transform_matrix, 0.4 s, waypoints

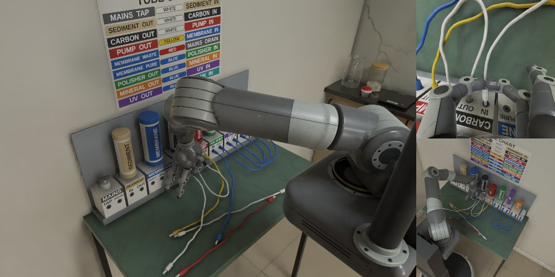R 626 91 931, 9 -16 -98, -12 98 -17, 0, tips 0 -12 159, 30 95 177, 0 9 160, -30 105 172. Base. Camera -139 623 1715, 65 -53 -55, -63 -78 0
matrix: -0.989 -0.118 0.090 0.626 -0.132 0.978 -0.161 0.091 -0.069 -0.171 -0.983 0.931; gripper: 0.000; thumb: 0.000 -0.012 0.159; index: 0.030 0.095 0.177; middle: 0.000 0.009 0.160; ring: -0.030 0.105 0.172
base: 0.000 0.000 0.000

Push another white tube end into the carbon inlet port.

matrix: -0.989 -0.118 0.091 0.633 -0.132 0.978 -0.161 0.091 -0.069 -0.171 -0.983 0.922; thumb: 0.000 0.005 0.147; middle: 0.000 -0.016 0.143; ring: -0.030 0.107 0.170
